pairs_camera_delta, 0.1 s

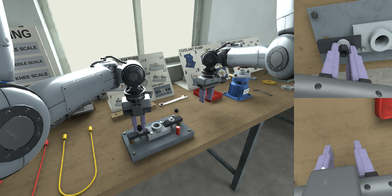R 305 3 712, 7 89 46, 90 -25 35, 40. L -29 108 515, 8 89 46, 99 -12 7, 18. Base. Camera 414, -7 -89 -46

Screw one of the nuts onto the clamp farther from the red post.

R: position x=+0 y=+0 z=+0 | L: position x=+0 y=+2 z=+1 rotation rx=+0.7 ry=+8.4 rz=+4.3 grip=-18 | base forward=+0 left=+0 turn_left=+0.0
